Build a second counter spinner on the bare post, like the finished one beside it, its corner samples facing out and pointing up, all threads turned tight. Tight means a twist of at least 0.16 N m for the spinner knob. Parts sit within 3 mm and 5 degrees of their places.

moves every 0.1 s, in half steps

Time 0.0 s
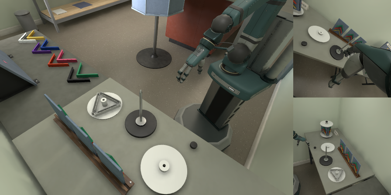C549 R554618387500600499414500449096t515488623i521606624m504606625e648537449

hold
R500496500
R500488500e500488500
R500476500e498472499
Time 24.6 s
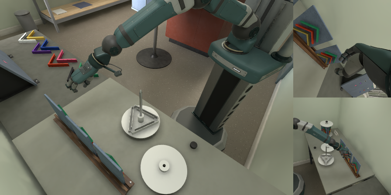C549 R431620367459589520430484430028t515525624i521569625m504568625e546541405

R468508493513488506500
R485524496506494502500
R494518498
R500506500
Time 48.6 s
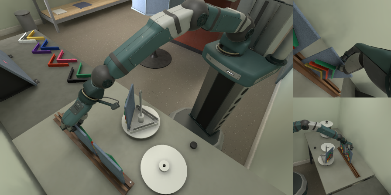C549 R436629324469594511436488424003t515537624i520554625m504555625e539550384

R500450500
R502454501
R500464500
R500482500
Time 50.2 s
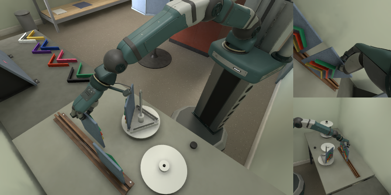C549 R446620330469594511436488424003t515537624i520554625m504555624e551546391

hold
Rt501517494m501494497
hold
hold
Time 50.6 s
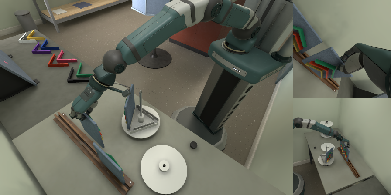C549 R445620330469594511436488424003t515537624i520554625m505555624e550546391

R502496501
R506490502
R508480506
R514472508
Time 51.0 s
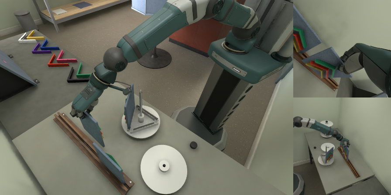C549 R447617331469594511436488424003t515537624i520554625m505555624e551543392

R520456513501500498500
R528444516
R534430521
R539420525501500498500
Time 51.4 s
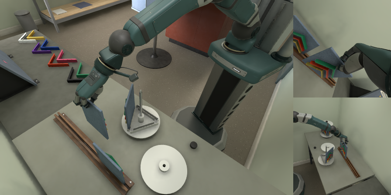C549 R453604335470595511436489424003t515537624i520554625m505555624e557532395

R545414528
R548412529503500497500
R550412530
R553414534
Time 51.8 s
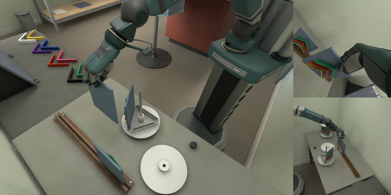C549 R464585341470595512436490424003t515537624i520554625m505555624e568516401

R557418535
R561422539
R565432541
R570444545
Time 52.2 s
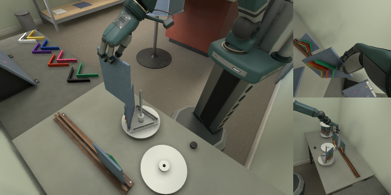C549 R478569350470595513436490424003t515537624i520554625m505555624e582504410

R575460548502500501500
R579476549501498503500
R578498551501500503500
R576520550499500502500
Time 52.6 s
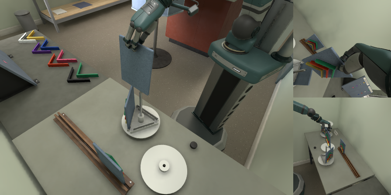C549 R495566361468594512437488423003t515537624i520554625m505555624e599496420

R572540546499500502500
R566556544499500502500
R555570539499500502500
R547580533501500503500
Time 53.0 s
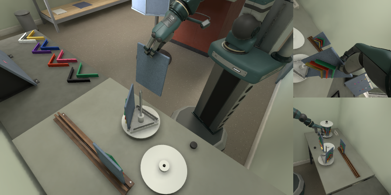C549 R509580370465593512437486424003t515537624i520554625m505555624e611494426

R535588526
R524592519
R512592512
R502588505501500498500
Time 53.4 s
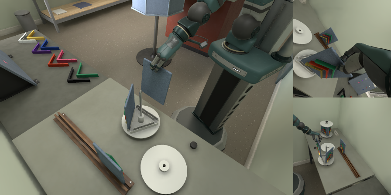C549 R513598374465593512437486424003t515537624i520554625m505555624e606494424

R493578497
R487568490501498498500
R485552485
R485538485501498498500
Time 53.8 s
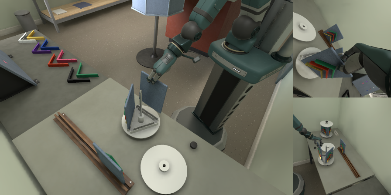C549 R510614371466593513437488423003t515537624i520554625m505555624e593498417

R488526486
R491516490500498500500
R494506493
R498502495
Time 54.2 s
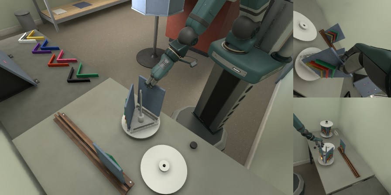C549 R508617369466593513438488422003t515537624i520554625m505555624e588501414

hold
hold
hold
hold
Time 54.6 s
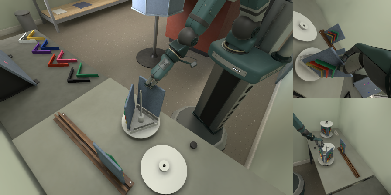C549 R508618369466593513438488422003t515537624i520554625m505555624e588501414

R497500501
R496504500
R494504499
R496504498
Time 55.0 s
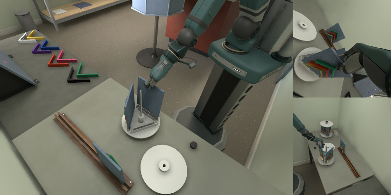C549 R507618369466593513438488422003t515537624i520554625m505555624e587501413

R498504499
R498506499
R498506499
R498508499497502501500
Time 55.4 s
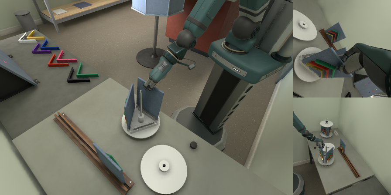C549 R507620369466593513438488423003t515537624i520554625m505555624e586502412

R500508500
R500508500
R500510500
R500510500498500504500
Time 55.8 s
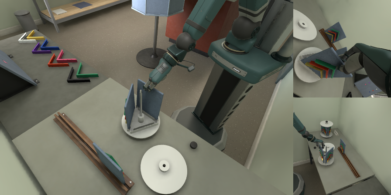C549 R507622369466593512437487423003t515537624i520554625m505555624e584503411

R499508502498500506500
R499508502498500506500
R497508501498500506500
R496508498498500506500
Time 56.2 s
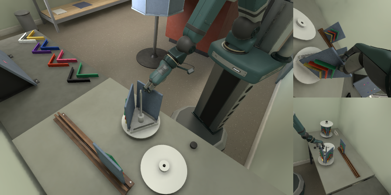C549 R506624369462592510438483423003t515537624i520554625m505555625e582504410

R496508498497500507500
R497508501497500507500
R497508501498500506500
R497508501498500506500
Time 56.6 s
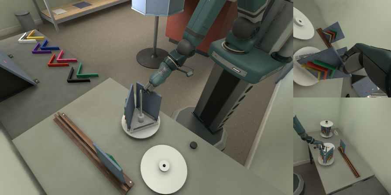C549 R505626368458590508439478424003t515537624i521554625m505556625e580506409

hold
hold
hold
R500500500t501512496i500492497m500494497
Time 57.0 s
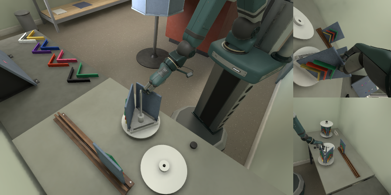C549 R505626369457590508439477424003t514537624i521554625m505556625e579506409

Rt500504499i500497499m500498499
Rt500499500i500501500m500501500
Rt500497500i499503500m500503500
Rt500495500i500505500m500505500
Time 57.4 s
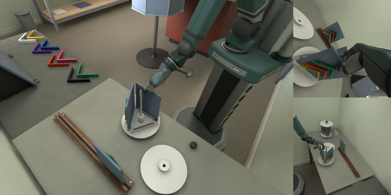C549 R505626368457590508439477424008t514534624i520556625m505558625e579506409

Ri500504500
Rt500498500i500504500m500503500
Rt501499500i500503500m500502500
Ri500503500
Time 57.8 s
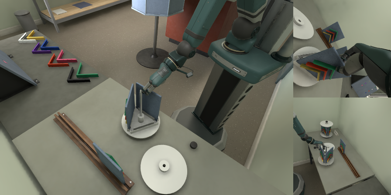C549 R505626369457590508439477424015t515532624i521561625m505562625e579506409

hold
hold
hold
R500484500t500502500i500499500
R500466500t501508498i500495499m500498499
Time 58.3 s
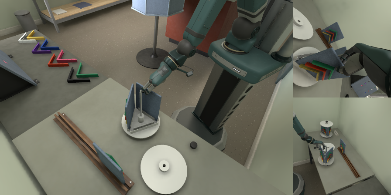C549 R505625368457590508439477424016t515532624i521563625m505563625e580505409

R503458499t501514496i500491497m500495498
R502462494500498500500t500499500i500501500m499500500
R502478479504492502500t500501500i500499500m500499500
R504496460508486501500t499492502i500506502m500503501
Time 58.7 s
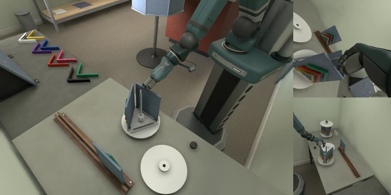C549 R506618365456589508443478421008t515537623i521559624m504561624e585502412

R506512440512478503500t500501500i500499500m500499500
R508522425515472506500t501508497i500495498m500497499
R509534423515472511500t501511497i500492498m500496499
R510548426514472513500i500495498
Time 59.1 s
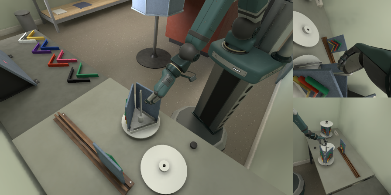C549 R507624350449586508461485409000t516543621i521555623m504558624e582506404

R509564434514474513500t499491503i500505502m500502501
R509580443513474514500
R508590456511478515500
R505596467511480515500m500501501
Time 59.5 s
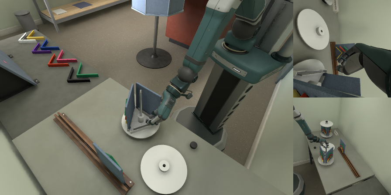C549 R508641339439579506479491403011t515534624i521560625m504560625e573518391

R502598479513480516500
R501596487513482516500
R498582495510488513500
R497564503507492509500
